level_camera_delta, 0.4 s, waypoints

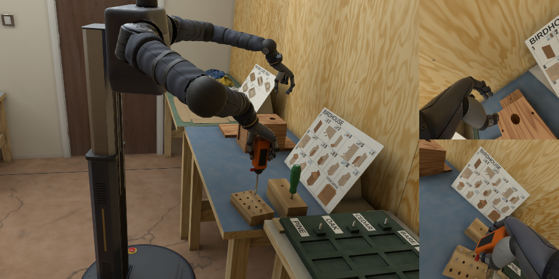R 200 523 1121, 0 100 1, 95 0 31, 36, tips 16 22 124, 20 72 125, 4 72 125, -12 72 122, -28 68 109. L 372 437 1674, -6 100 0, -97 -6 -22, 40, tips 15 -19 124, 24 -74 125, 7 -75 126, -10 -40 66, -22 -39 59. Base. Camera 723, 2 39 92, 100 -6 0

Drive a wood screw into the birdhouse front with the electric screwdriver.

R500437501500500500486t500535488i500477493m501489496r501493498l500500500 L500499500500500500501t500500500i500500500m500500500r500500500l500500500
